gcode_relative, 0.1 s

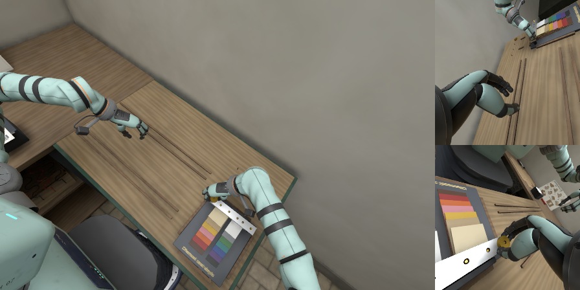R 436 -129 920, 0 -1 -100, -51 86 -1, 18, tips 12 25 104, 20 56 105, 6 55 105. L 402 199 1021, 0 0 -100, -71 71 0, 25, tips 13 -21 104, 20 -58 105, 5 -58 105. Base. Camera 242 -193 1599, 47 24 -85, 61 -79 11

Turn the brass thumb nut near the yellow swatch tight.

T1 G91 G1 X-0.2 Y-0.5 Z-0.1 A-0.1 B-0.1 C-12.1 S3.6
T2 G91 G1 X0.0 Y0.0 Z0.0 A0.0 B0.0 C0.0 S24.9
